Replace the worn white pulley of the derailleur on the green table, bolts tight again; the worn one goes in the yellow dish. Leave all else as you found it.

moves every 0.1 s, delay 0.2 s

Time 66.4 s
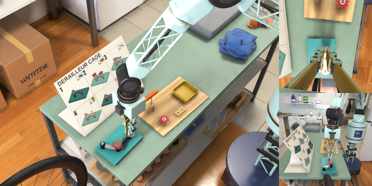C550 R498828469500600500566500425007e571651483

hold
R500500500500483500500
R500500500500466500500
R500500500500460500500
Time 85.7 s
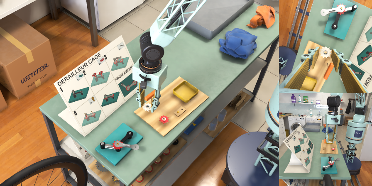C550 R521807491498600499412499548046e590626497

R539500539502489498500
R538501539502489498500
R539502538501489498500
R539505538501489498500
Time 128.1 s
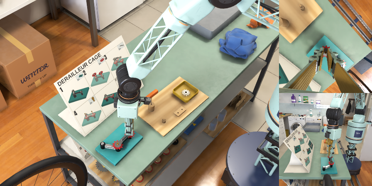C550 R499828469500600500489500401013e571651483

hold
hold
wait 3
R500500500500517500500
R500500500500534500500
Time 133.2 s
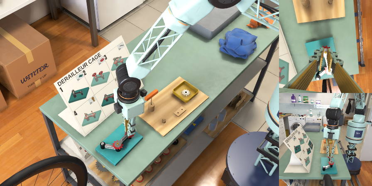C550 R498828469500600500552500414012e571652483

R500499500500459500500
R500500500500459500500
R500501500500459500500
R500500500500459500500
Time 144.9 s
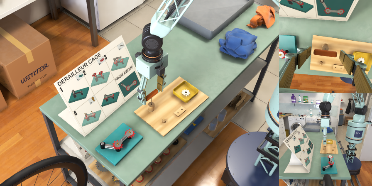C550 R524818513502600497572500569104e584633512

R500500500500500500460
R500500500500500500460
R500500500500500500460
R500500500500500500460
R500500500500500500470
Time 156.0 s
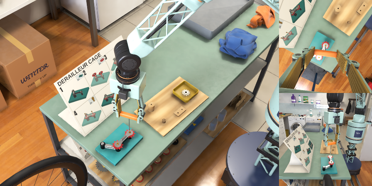C550 R498799469500600500596500471078e583635485

R496499496499464500500
R497500496499464500500
R497500496499464500500
R496500496500464501500
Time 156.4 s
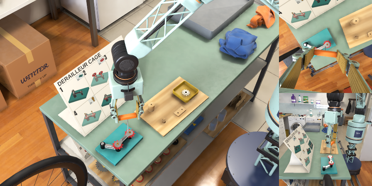C550 R496798466501600500594499534078e583636484

R496500496500464501500
R497500496500464500500
R497501496500463500500
R497501496500463500500
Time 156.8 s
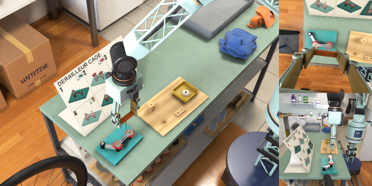C550 R495798465500600500567500574078e582637483

R497500496500464501500
R496499496499464501500
R496500496499463500500
R496500496500463500500
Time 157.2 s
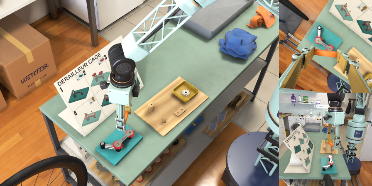C550 R493798463500600500510500600078e582638482

R497500496500464500500
R497499496500464501500
R496500496500463501500
R497500496500463500500
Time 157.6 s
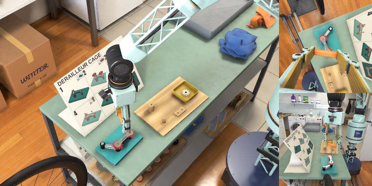C550 R492798461500600500455500589078e581639481

R497500496500463500500
R496500496500463500500
R497500496500464500500
R497501496500464500500
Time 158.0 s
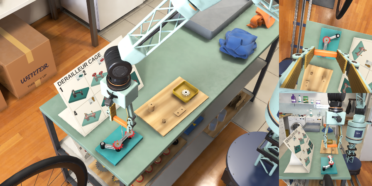C550 R490798460500600500417500556078e580640480

R497500496499463501500
R496500496499463501500
R496500496500464500500
R497500496500464500500
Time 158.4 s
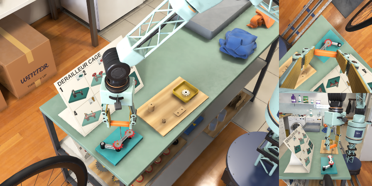C550 R489798458500600500400500496078e579641479

R497500496500463500500
R497500496500463501500
R496501496500464501500
R496501496500464500500
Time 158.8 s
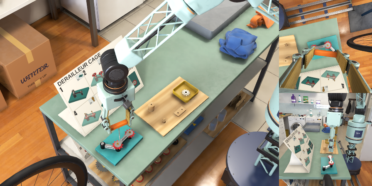C550 R487798456500600500418500443078e579643478

R496502496499467500500
R497504497499472500500
R499505498500480500500
R500506499500489501500
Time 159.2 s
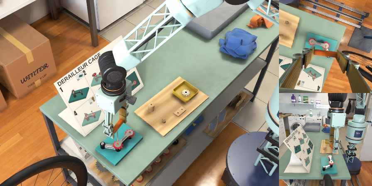C550 R485799454500600500456500410078e577645477

R500506500500495501500
R500504500
hold
hold
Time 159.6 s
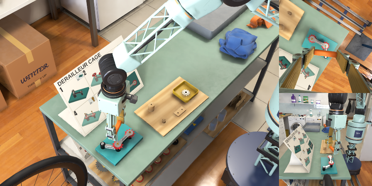C550 R485802454500600500466500406078e577645476

hold
R500500500500500499500
R500501500
R500502500
R500503500
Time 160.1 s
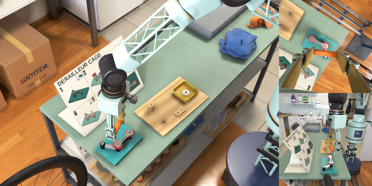C550 R485802454500600500466500406078e576646476

R500503500
R500504500
R500503500
R500503500
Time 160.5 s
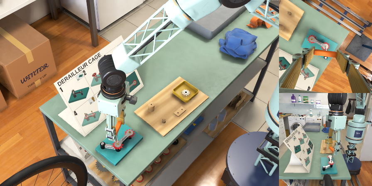C550 R485803454501600500466500406078e576647476

hold
R500501500500500499500
hold
hold
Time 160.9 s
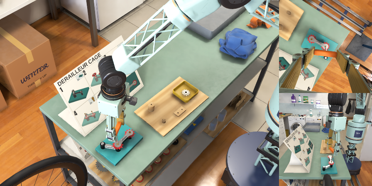C550 R485804454500600500466500406078e576647476

R501501500500517500500
R500501500500534499500
R500501500500540499500
R500501500500540499500
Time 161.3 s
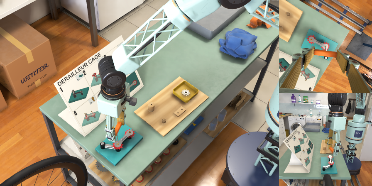C550 R485804454500600500456500410078e576647476

R501501500500539500500
R500501500500539499500
R500501500500540499500
R500501500500540499500
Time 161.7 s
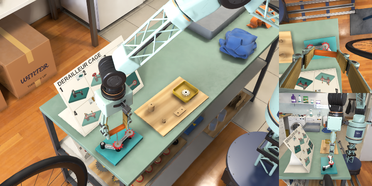C550 R485804454500600500409500459078e576647476

R501501500500540500500
R500501500500540499500
R500501500500539499500
R500501500500539499500
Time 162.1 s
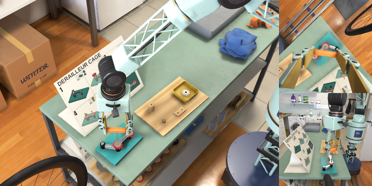C550 R485804454500600500401500511078e576647476

R501501500500540500500
R500501500500540499500
R500501500500540499500
R500501500500540499500
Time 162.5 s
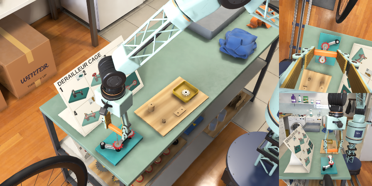C550 R485804454500600500425500566078e576647476

R501501500500540500500
R500501500500540500500
R500501500500539499500
R500501500500540499500
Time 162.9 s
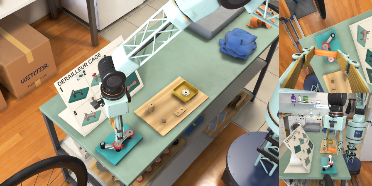C550 R485804454500600500478500597078e576647476

R501501500500540500500
R501501500500540500500
R500501500500541499500
R500501500499541499500
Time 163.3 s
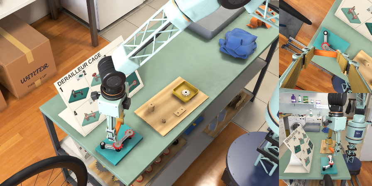C550 R485804454500600500537500593078e576647476

R501501500500541500500
R500501500500542500500
R500501500500540499500
R500501501499530500500
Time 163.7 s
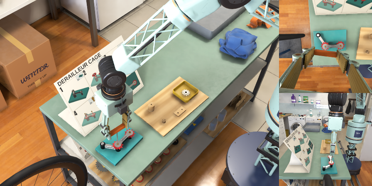C550 R485804454500600500587500549078e576647476

R501501500500520500500
R500501500500516499500
R500500500500496500500
hold
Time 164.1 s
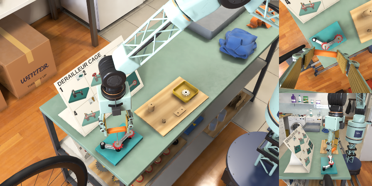C550 R485804454501600500599499512078e575647476

hold
hold
hold
R502490502500499500500
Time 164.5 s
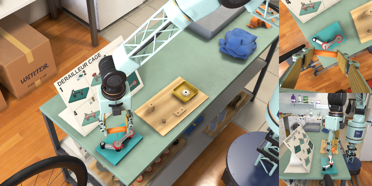C550 R485804454500600500598500518078e576647476

R505482507500498500500
R514483523500494500500
R523493537500489500500
R529498544500488499500
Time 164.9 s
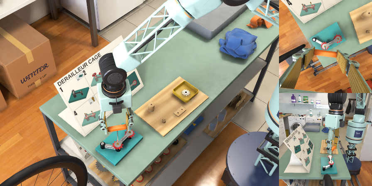C550 R487799457500600500598500521078e579642479

R530498545500488499500
R530500545501487498500
R530500545502487498500
R529500545502488498500
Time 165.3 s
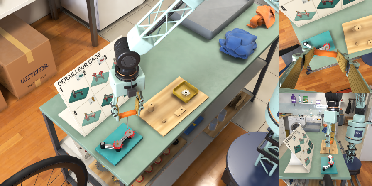C550 R498798473498600499593502536078e585633488

R529501545501487498500
R529503545501487498500
R529505544502488499500
R526508540502489499500
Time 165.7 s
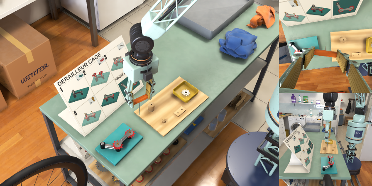C550 R511799493499600499584502554078e590626499

R521510533501491499500
R513512521501494498500
R506512509
R501509502502499499500
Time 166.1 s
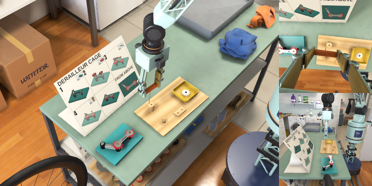C550 R523802510499600499574502568078e594622509

R500505500
hold
hold
hold
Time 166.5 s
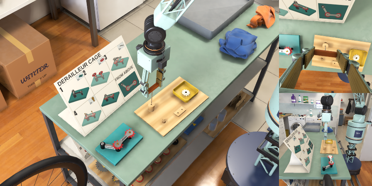C550 R525806512500600500572500570078e592624510

R499501500
R499503500
R500504500
R500504500
R500504500
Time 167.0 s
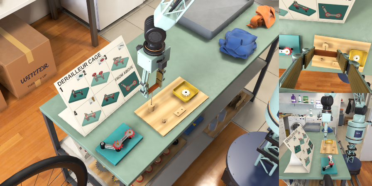C550 R524807512500600500572500570078e591625510

R500504500
R501504500
R501503500
R500502500
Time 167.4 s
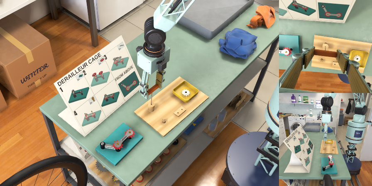C550 R524808512500600500572500570078e590626510

hold
hold
hold
R500507500
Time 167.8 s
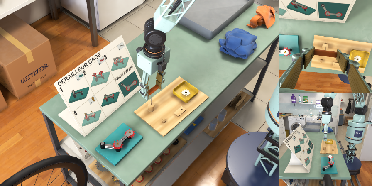C550 R524809512500600500572500570078e590626510

R500514500
R499518500
R500516500
R500512500500501501500
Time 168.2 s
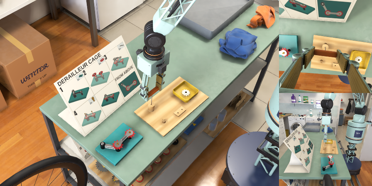C550 R524814512501600500572499570078e586630510

R500508500500501501526
hold
R500501500
hold
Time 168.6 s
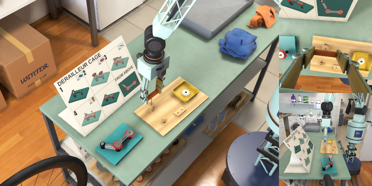C550 R524818512500600500573500569089e584632511

hold
hold
hold
hold
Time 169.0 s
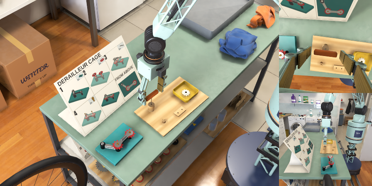C550 R524818512500600500572500569105e584632511

R500490500
R501479500
R502466500
R505460500
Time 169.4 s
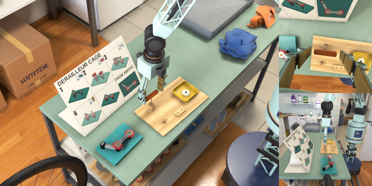C550 R524815512500600500572500569105e585631510

R514457500
R522460500
R526469500
R527477499
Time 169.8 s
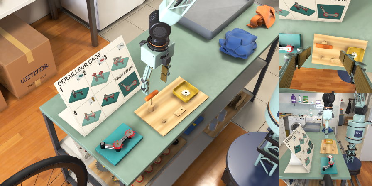C550 R529798512499600500572501569105e597620510

R521485499
R513491500
R506497500
hold
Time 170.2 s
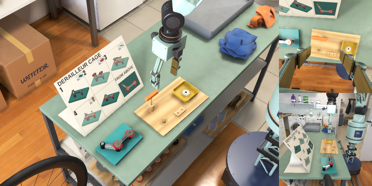C550 R539788512498600500572501569105e611609510

hold
hold
hold
hold
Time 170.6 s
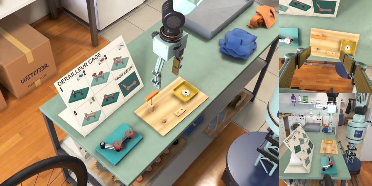C550 R539788512500600500572500569105e610609510

hold
hold
hold
hold
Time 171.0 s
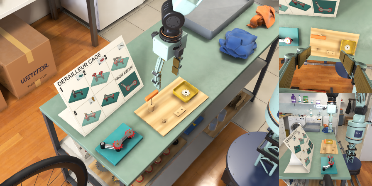C550 R539788512500600500572500569105e610609510

hold
hold
hold
hold
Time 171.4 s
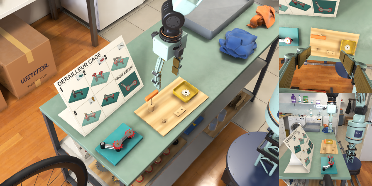C550 R539788512500600500572500569105e610609510

done
